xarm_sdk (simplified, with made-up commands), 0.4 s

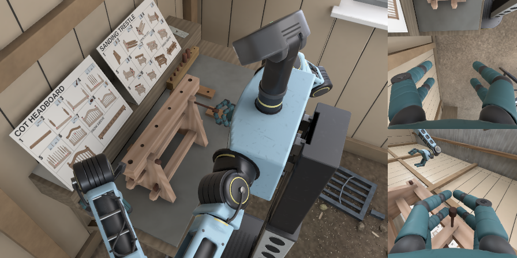R 229 -177 261, 39 63 67, -5 -72 70, 1, tips 19 -8 131, 19 9 131, -19 14 130, -19 -13 129. L 333 360 395, 10 -1 -99, -99 3 -10, 72, tips 19 44 131, 19 -44 131, -19 -44 131, -19 44 131. Base. Camera -14 578 1201, 26 -55 -80, -91 -42 0
right.set_servo_cartesian([229.1, -177.2, 260.9, 46.0, -14.4, 161.9])
right.set_gripper_position(5)
right.move_thumb(18.5, -8.4, 130.9)
right.move_index(18.6, 8.5, 131.2)
right.move_middle(-18.6, 14.4, 130.3)
right.move_ring(-18.6, -12.9, 128.8)
left.set_servo_cartesian([333.0, 359.9, 394.8, -174.2, -0.3, -92.0])
left.set_gripper_position(550)
left.move_thumb(18.6, 44.1, 130.6)
left.move_index(18.6, -44.3, 131.1)
left.move_middle(-18.6, -43.9, 131.0)
left.move_ring(-18.6, 44.4, 130.5)
base.move(0.0, 0.0, 0.0)

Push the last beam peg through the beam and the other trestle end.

right.set_servo_cartesian([280.8, -179.3, 261.5, 46.1, -14.5, 161.8])
right.set_gripper_position(4)
right.move_thumb(18.5, -8.2, 131.3)
right.move_index(18.6, 8.4, 131.2)
right.move_middle(-18.6, -2.6, 123.2)
right.move_ring(-18.6, 2.5, 121.4)
left.set_servo_cartesian([333.3, 359.8, 394.6, -174.2, -0.3, -92.0])
left.set_gripper_position(553)
left.move_thumb(18.6, 44.3, 130.6)
left.move_index(18.6, -44.5, 131.1)
left.move_middle(-18.6, -44.0, 131.0)
left.move_ring(-18.6, 45.0, 130.4)
